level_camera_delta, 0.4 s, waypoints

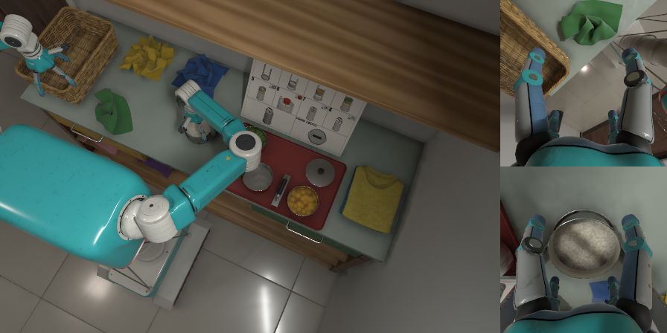R -200 1267 638, 1 100 1, -36 0 93, 126, tips 0 -72 124, 73 0 123, 0 72 124, -73 0 124. L -652 1056 706, 0 100 -1, 92 0 -40, 126, tips 0 73 123, 73 0 123, 0 -73 123, -73 0 123. Base. Camera 1330, 0 94 34, 100 0 0

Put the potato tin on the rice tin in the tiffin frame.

R501353501i500500500m500500500r501500500 L500500500
